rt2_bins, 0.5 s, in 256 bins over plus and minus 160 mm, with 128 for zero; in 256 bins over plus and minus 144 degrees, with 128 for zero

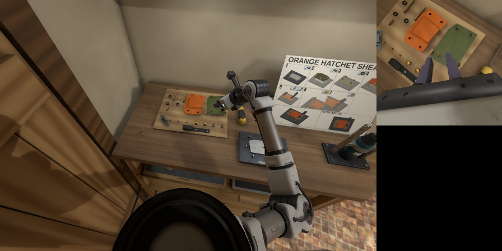R 767 -189 101, 54 32 -78, 55 -83 5, 28. Base. Camera 244 -7 641, 61 -5 -79, -9 -100 0

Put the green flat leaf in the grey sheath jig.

0 132 129 121 128 128 128 189 128 128 128
